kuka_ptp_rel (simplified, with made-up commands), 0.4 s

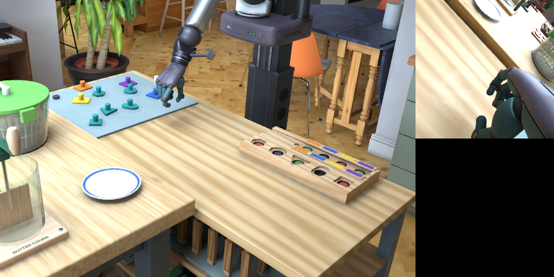R joints -30 55 -23 105 -42 -21 53, 575 120 89, 0 0 -100, 97 24 0, 23, tips 16 20 107, 16 74 108, 6 43 74, -10 40 66, -21 39 60. Torso joints 846. Base. Camera 1579 1261 751, -64 -62 -46, -71 70 4

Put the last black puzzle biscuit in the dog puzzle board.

PTP_REL {A1 13.59, A2 0.99, A3 3.43, A4 -5.52, A5 -7.79, A6 3.07, A7 4.56}
GRIP(23.4)
